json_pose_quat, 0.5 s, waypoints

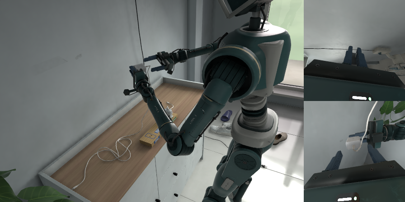R 526 -22 393, 51 86 0, -80 48 -36, 78. L 587 59 385, 81 -51 30, -25 17 95, 13. Base. Camera -104 895 809, 49 -71 -50, -84 -53 -8
{"right": {"position": [0.526, -0.022, 0.393], "rotation": [0.669, -0.457, 0.540, 0.229], "gripper": 0.078}, "left": {"position": [0.587, 0.059, 0.385], "rotation": [0.710, 0.515, 0.288, 0.385], "gripper": 0.013}, "base": [0.000, 0.000, 0.000]}

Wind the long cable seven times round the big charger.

{"right": {"rotation": [0.701, -0.651, 0.275, -0.094]}, "left": {"position": [0.590, 0.064, 0.386], "rotation": [0.710, 0.514, 0.289, 0.385], "gripper": 0.000}}
